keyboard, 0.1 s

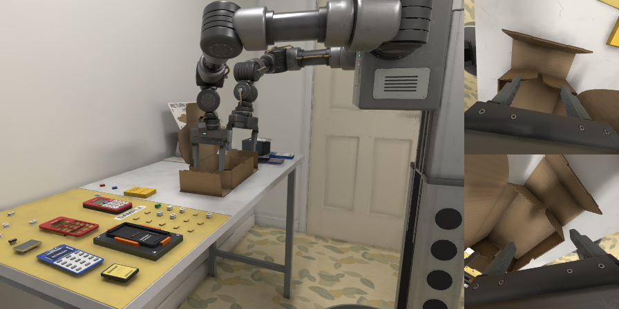R 34 204 1141, -8 98 -15, 79 16 59, 107. L -76 230 964, -2 100 1, -93 -2 38, 79. Base. Camera 308, 0 20 98, 100 0 0

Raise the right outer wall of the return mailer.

R> d6 w13 i2 q8 j1 z3
